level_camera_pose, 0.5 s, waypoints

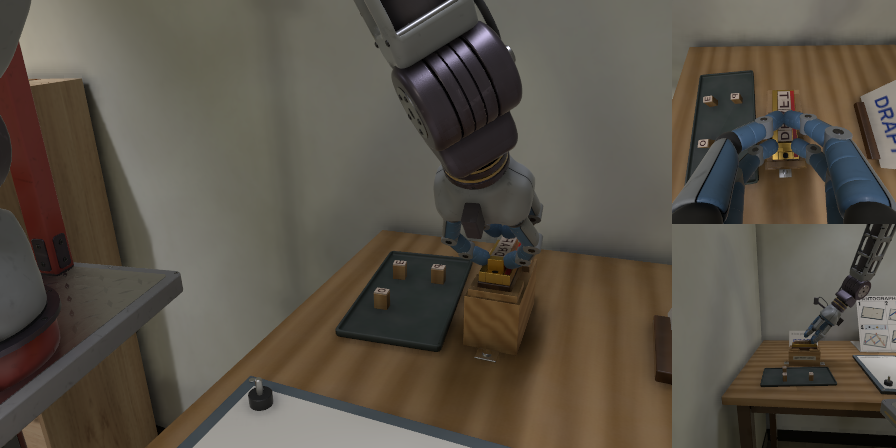R 169 250 581, 32 77 56, 89 -3 -46, 0, tips 18 -6 146, 18 7 146, -18 15 147, -18 -15 147. Base. Camera 1148, -2 35 94, 100 6 0
R542563395532577556589497454000t500500500i500500500m500500500r500500500 B500500500

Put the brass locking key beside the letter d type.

R543563395529577557589500454025t500486501i500513501m500506500r500494500
